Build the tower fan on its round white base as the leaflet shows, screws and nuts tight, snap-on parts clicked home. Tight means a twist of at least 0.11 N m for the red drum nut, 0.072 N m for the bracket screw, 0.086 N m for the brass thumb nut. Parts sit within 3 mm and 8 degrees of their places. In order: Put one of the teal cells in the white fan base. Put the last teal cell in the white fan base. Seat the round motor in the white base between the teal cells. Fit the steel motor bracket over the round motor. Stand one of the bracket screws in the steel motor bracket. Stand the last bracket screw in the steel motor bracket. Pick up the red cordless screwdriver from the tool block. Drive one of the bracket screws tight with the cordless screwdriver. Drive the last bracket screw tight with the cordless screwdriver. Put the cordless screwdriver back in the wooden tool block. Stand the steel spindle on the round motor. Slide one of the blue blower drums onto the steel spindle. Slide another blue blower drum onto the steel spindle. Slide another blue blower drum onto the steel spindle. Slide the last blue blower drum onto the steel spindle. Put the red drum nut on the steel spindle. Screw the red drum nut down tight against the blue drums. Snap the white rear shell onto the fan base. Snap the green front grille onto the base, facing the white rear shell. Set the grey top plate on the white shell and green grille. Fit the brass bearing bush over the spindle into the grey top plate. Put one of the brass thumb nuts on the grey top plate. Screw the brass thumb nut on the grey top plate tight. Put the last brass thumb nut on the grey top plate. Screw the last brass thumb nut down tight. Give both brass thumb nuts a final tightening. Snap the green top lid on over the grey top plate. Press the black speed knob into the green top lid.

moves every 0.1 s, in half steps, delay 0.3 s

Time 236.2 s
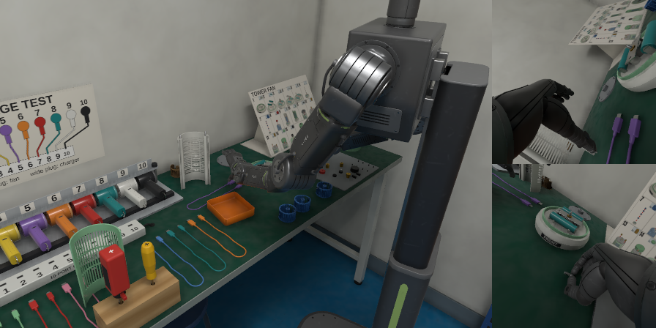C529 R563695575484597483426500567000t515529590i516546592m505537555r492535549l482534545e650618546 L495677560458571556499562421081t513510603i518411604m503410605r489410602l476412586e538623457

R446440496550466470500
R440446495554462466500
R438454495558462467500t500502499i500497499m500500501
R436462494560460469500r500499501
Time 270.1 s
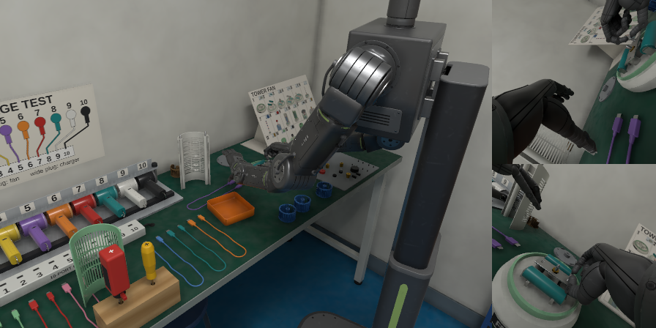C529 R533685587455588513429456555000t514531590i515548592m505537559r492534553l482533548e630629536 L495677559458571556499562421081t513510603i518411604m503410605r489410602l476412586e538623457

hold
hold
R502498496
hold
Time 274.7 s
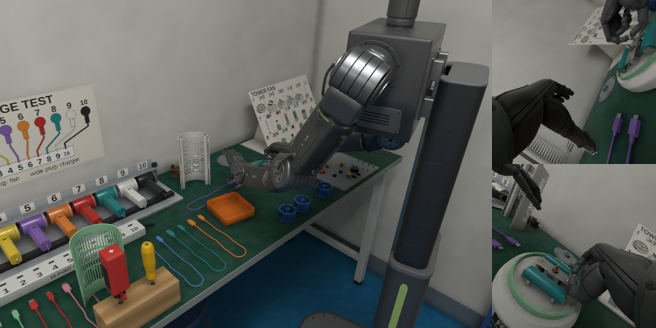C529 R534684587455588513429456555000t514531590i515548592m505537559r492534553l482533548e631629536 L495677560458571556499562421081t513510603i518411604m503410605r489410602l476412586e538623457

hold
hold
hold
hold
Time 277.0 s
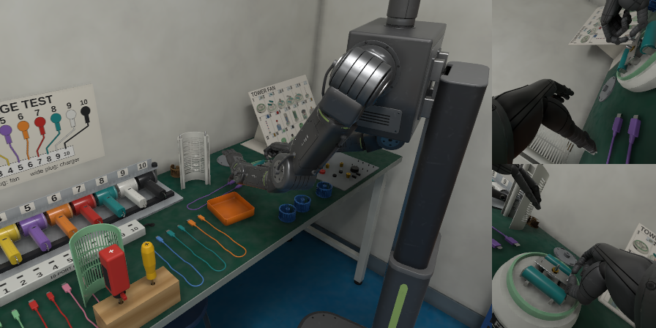C529 R533685588455588512429456555000t514530590i515548592m505537559r492534553l482533548e630628536 L495677559458571556499562421081t513510603i518411604m503410605r489410602l476412586e538623457

R502502498
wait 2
R500504498
R500498498
hold
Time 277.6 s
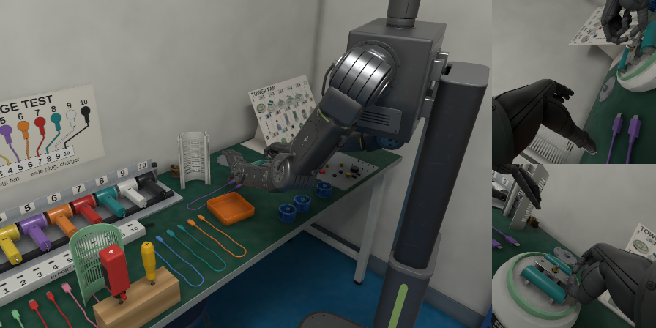C529 R533685588455588512429456555000t515531590i515548592m505537559r492534553l482533548e630628537 L495677559458571556499562421081t513510603i518411604m503410605r489410602l476412586e538623457

hold
hold
hold
hold
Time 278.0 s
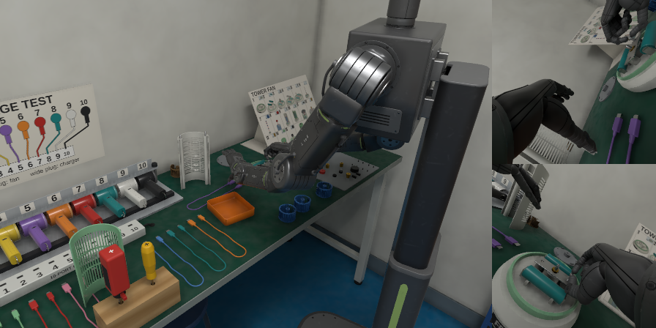C529 R533685588455588512429456555000t515531590i515548592m505537559r492534553l482533548e630628537 L495677560458571556499562421081t513510603i518411604m503410605r489410602l476412586e538623457

hold
R500498498
R500498500
hold
hold
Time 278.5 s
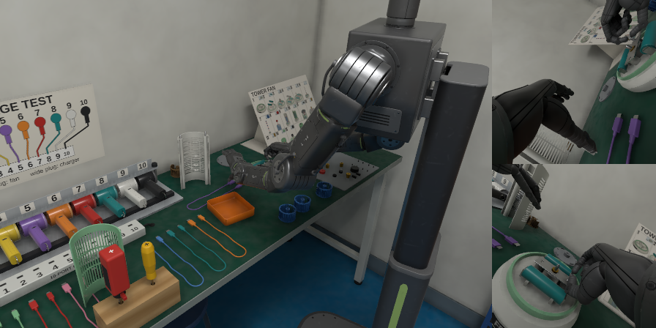C529 R533685588455588513429456555000t515531590i515548592m505537559r492534553l482533548e630628536 L495677560458571556499562421081t513510603i518411604m503410605r489410602l476412586e538623457

R498496500
hold
hold
R500498498
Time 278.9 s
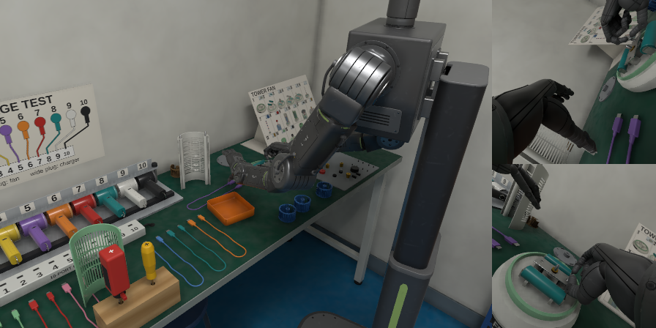C529 R533685588455588513429456555000t515531590i515548592m505537559r492534553l482533548e630628537 L495677560458571556499562421081t513510603i518411604m503410605r489410602l476412586e538623457

hold
hold
R502500496505500507500
R505502495512500520500
R507502495515500524500
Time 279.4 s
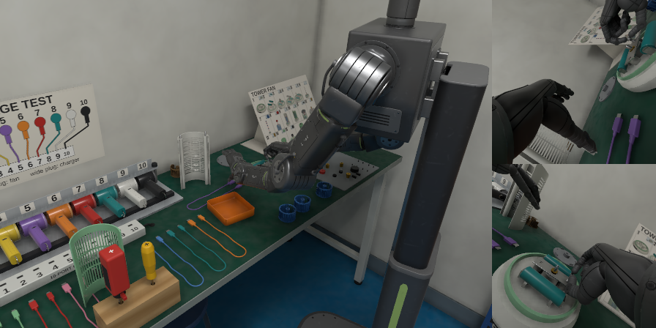C529 R533684588455588513429456555000t515531590i515548592m505537559r492534553l482533548e630628537 L495677560458571556499562421081t513510603i518411604m503410605r489410602l476412586e538623457

hold
R504502496507500511500
hold
hold
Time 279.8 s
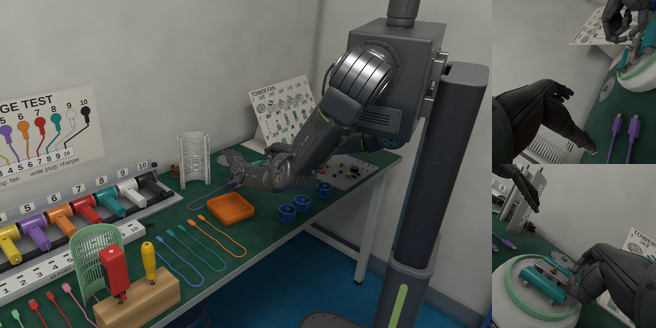C529 R533684588447583517433447552000t515531589i515548592m505537559r492534553l482533548e631628537 L495677559458571556499562421081t513510603i518411604m503410605r489410602l476412586e538623457

R500500498
hold
hold
R502500496
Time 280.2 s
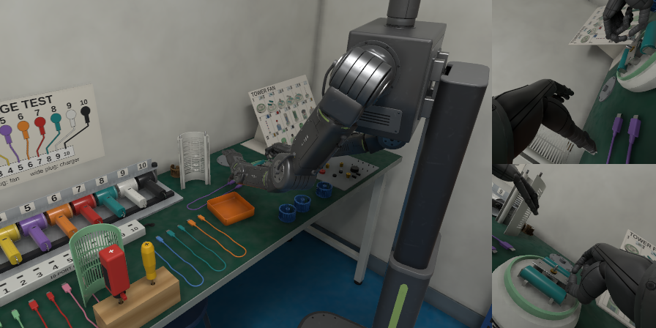C529 R534684588444581519435444551000t515532589i515548592m505537559r492534553l482533548e631628537 L495677559458571556499562421081t513510603i518411604m503410605r489410602l476412586e538623457

hold
R502498496
hold
hold
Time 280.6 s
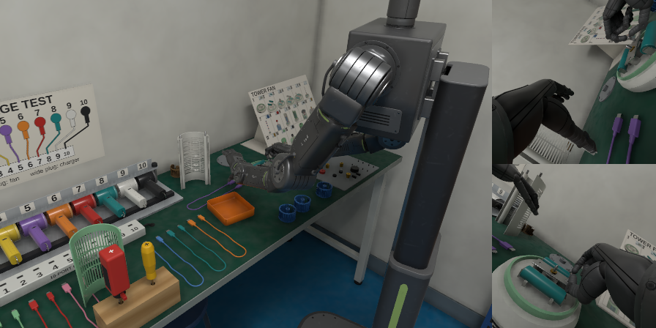C529 R534684588444581519435444551000t515532589i515548592m505537559r492534553l482533548e631628537 L495677560458571556499562421081t513510603i518411604m503410605r489410602l476412586e538623457

R500500496
hold
hold
hold
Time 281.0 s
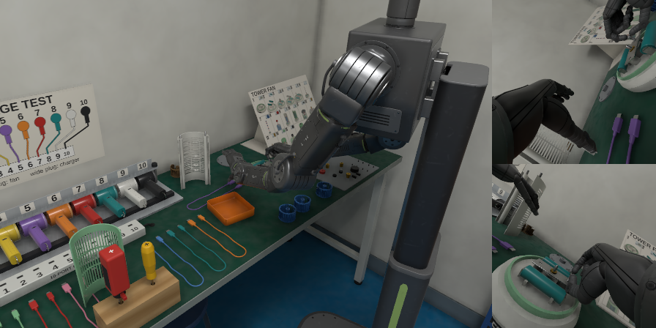C529 R534684588444581519435444551000t514532589i515548592m505537559r492534553l482533548e632628537 L495677560458571556499562421081t513510603i518411604m503410605r489410602l476412586e538623457

R502498496
hold
hold
R500500498
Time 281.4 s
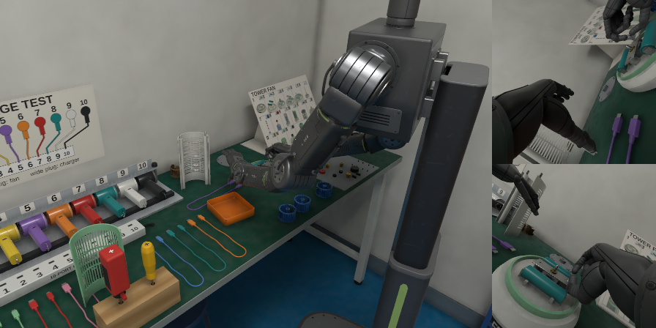C529 R534684588444581519435444551000t514532589i515548592m505537559r492534553l482533548e632628537 L495677560458571556499562421081t513510603i518411604m503410605r489410602l476412586e538623457

hold
hold
hold
R500498498
R500496498500498498500
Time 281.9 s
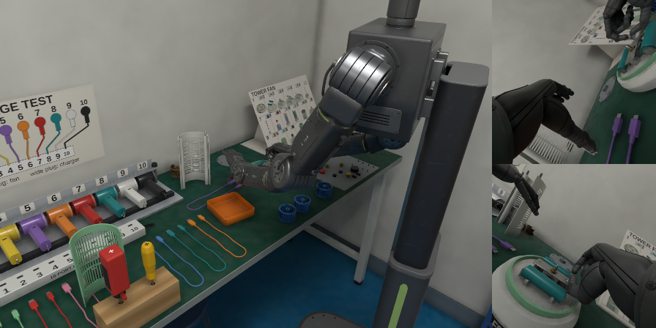C529 R534684588444581519435444551000t514532589i515548592m505537559r492534553l482533548e632628537 L495677559458571556499562421081t513510603i518411604m503410605r489410602l476412586e538623457

R498496498498488496500
R496496498499476494500
R496496500497466492500
R500498500495462489500
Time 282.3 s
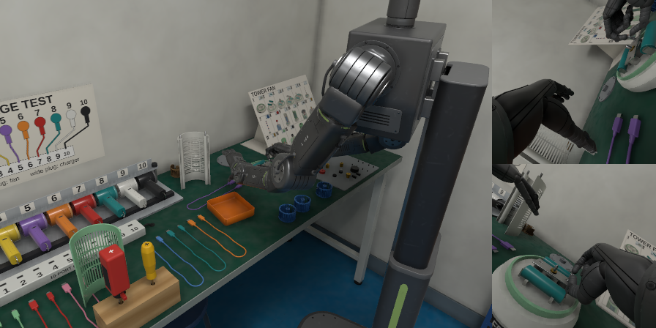C529 R534684588445581518434444550000t514531589i515548592m505537559r492534553l482533548e632628537 L495677560458571556499562421081t513510603i518411604m503410605r489410602l476412586e538623457

R500498502495460487500
R502498500495460487500
R502498500495460487500
R504498502495462487500
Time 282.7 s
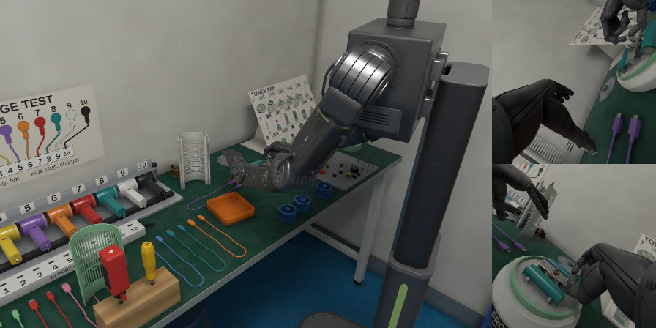C529 R533684587446584507424448538000t514531590i515548592m505536559r492534553l482533548e634623551 L495677560458571556499562421081t513510603i518411604m503410605r489410602l476412586e538623457

R507498505497472490500
hold
hold
R502496498
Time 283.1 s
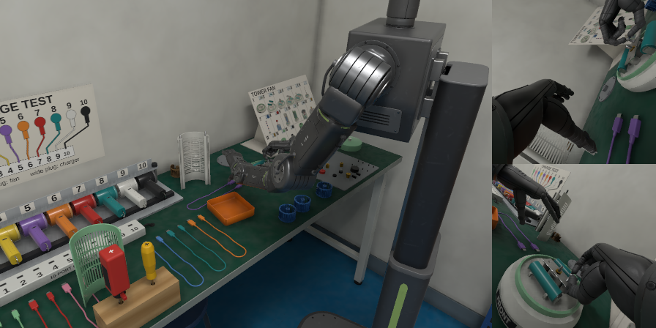C529 R532684587451587495414454522000t514531590i515548592m505536559r492534553l482533548e631612570 L495677560458571556499562421081t513510603i518411604m503410605r489410602l476412586e538623457

hold
hold
R498496496508500501500
R498496496514500504500
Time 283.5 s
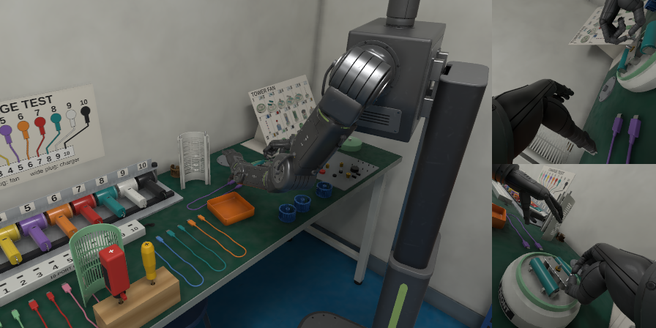C529 R533684587454588492412455518000t514531590i515548592m505536559r492534553l482533548e629608575 L495677560458571556499562421081t513510603i518411604m503410605r489410602l476412586e538623457

R498496496514500504500
hold
R500500498
hold
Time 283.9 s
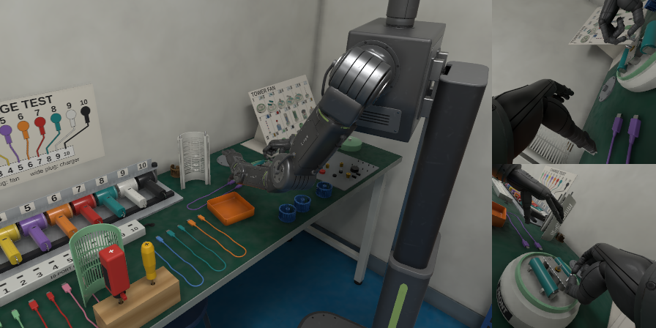C529 R533684587453588496413454516000t514531590i515548592m505536559r492534553l482533548e629608574 L495677560458571556499562421081t513510603i518411604m503410605r489410602l476412586e538623457

R500502498
hold
hold
hold
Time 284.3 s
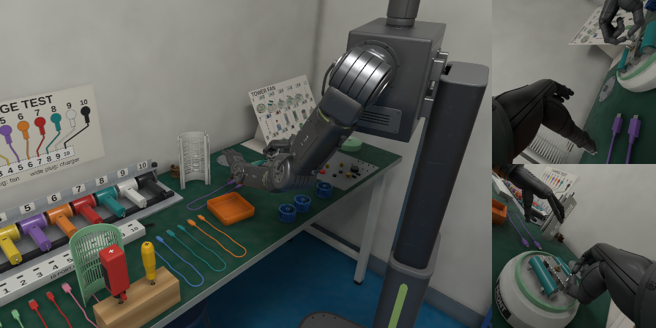C529 R533684588452588498413453515000t514531590i515548592m505536559r492534553l482533548e630610572 L495677560458571556499562421081t513510603i518411604m503410605r489410602l476412586e538623457

hold
R502500496
hold
R502500498
R502500498
hold
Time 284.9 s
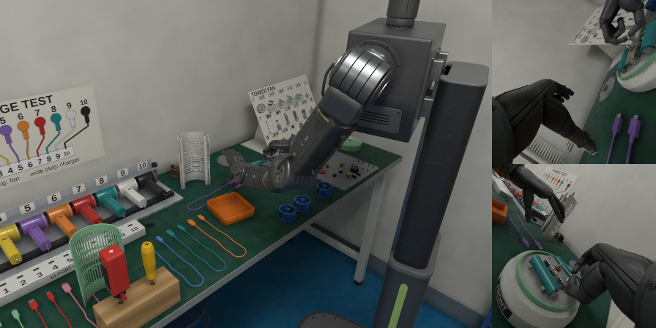C529 R533684587452588498413453515000t514531590i515548592m505536559r492534553l482533548e630610572 L495677560458571556499562421081t513510603i518411604m503410605r489410602l476412586e538623457

hold
R500500496
hold
R500500498
R500500498
R500502498
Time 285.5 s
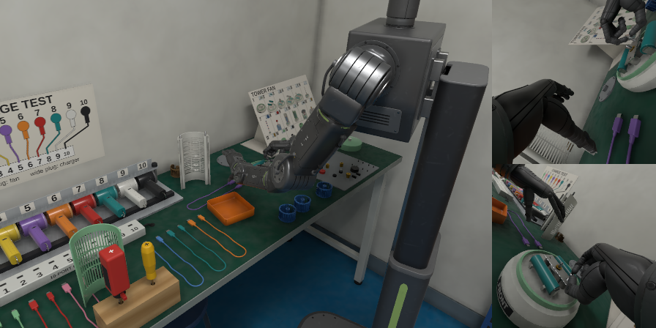C529 R533684588452588498413453515000t514531590i515548592m505536559r492534553l482533548e630610572 L495677560458571556499562421081t513510603i518411604m503410605r489410602l476412586e538623457

hold
hold
R502500496
R502502498
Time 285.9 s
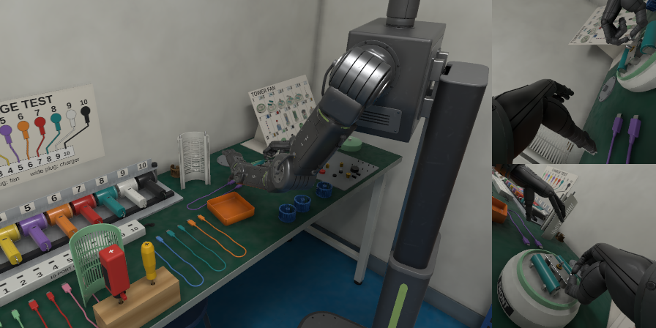C529 R533685588452588498413453515000t514531590i515548592m505536559r492534553l482533548e629610572 L495677560458571556499562421081t513510603i518411604m503410605r489410602l476412586e538623457

hold
R500500498
hold
hold
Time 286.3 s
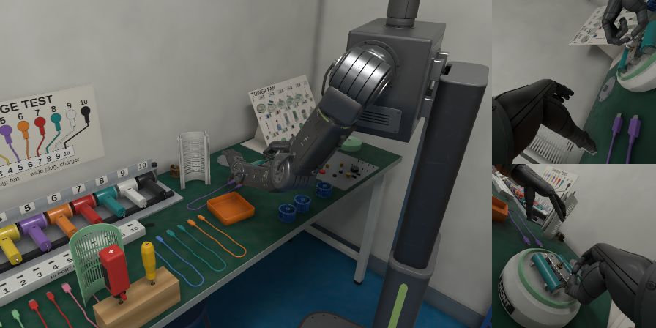C529 R533685587452588498413453515000t514531590i515548592m505536559r492534553l482533548e629610572 L495677560458571556499562421081t513510603i518411604m503410605r489410602l476412586e538623457

Ri500499500
Rt500501500i500499500
Rt500499500i500501500
Rt500498500i500502500
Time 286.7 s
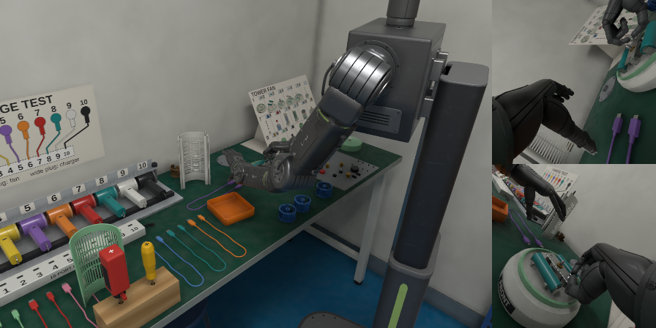C529 R533686588452588498413453515000t514531590i515547592m505536559r492534553l482533548e629610572 L495677560458571556499562421081t513510603i518411604m503410605r489410602l476412586e538623457

Rt500497500i500503500
Ri499504500m500500501r500500501l500500501
Rm500500502r500500502
Rl500500501
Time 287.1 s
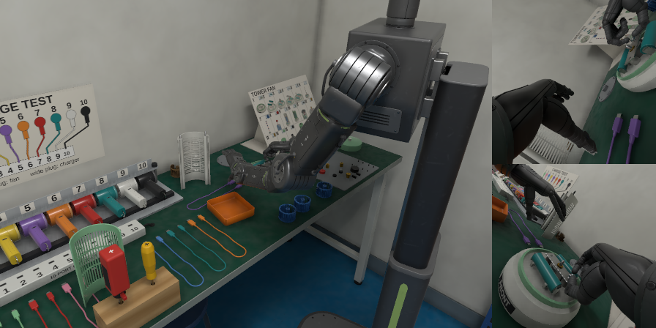C529 R533686588452588498413453515000t514530590i515548592m505536559r492534553l482533548e629610572 L495677560458571556499562421081t513510603i518411604m503410605r489410602l476412586e538623457

R500496496
R500494496
R500488498
R500482498m500500501l500500501
R502474496499504490500t500499501r500500501
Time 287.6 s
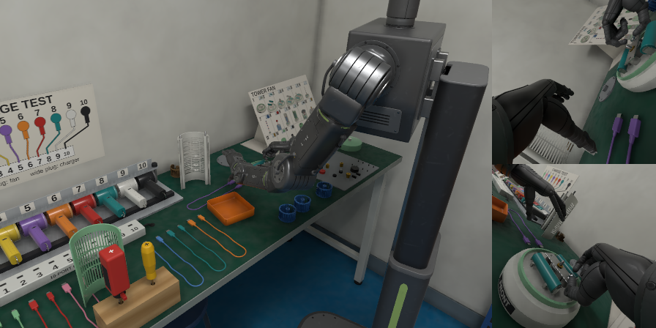C529 R533686588452588498413453515004t514528590i515552592m505536561r492534554l482533549e629610572 L495677560458571556499562421081t513510603i518411604m503410605r489410602l476412586e538623457

R505468495495512473500
R507460493491518459500
R511458493490522448500
R511454493488524444500
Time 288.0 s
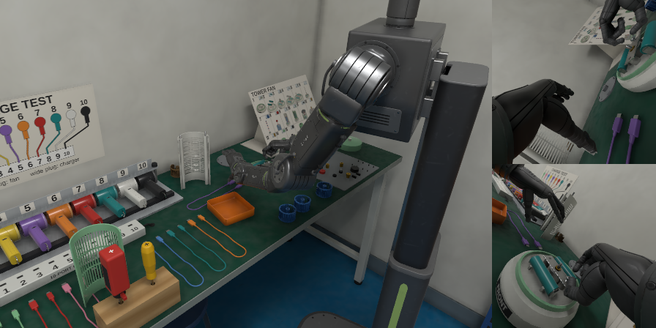C529 R533683588453588498412454516004t514527590i515552592m505536562r492534555l482533550e630609572 L495677560458571556499562421081t513510603i518411604m503410605r489410602l476412586e538623457

R511454493489524442500
R511462495491520453500
R507474495496512469500
hold
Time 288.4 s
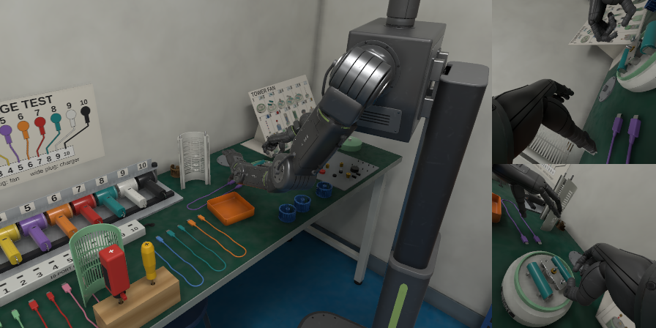C529 R535678587477597497406479528005t514526591i515552592m505536562r492534555l482533550e633607574 L495677559458571556499562421081t513510603i518411604m503410605r489410602l476412586e538623457

R502494496499502494500
hold
hold
R544502499502504500500t500499500i500502500
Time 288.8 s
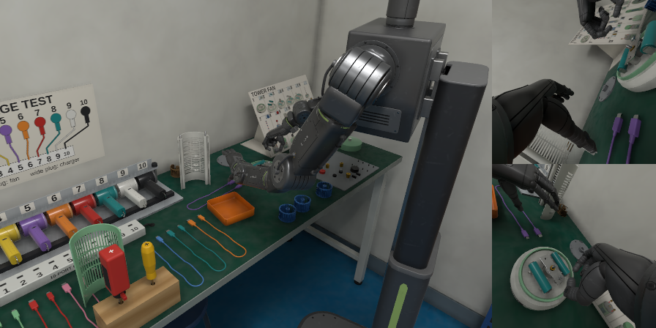C529 R537673586497600494407499537005t514526591i515552592m505536562r492534555l482533550e631605577 L495677560458571556499562421081t513510603i518411604m503410605r489410602l476412586e538623457

R589504500502508498500
R627506501502510498500
R639506500502512498500t500499500
R643508499504512498500
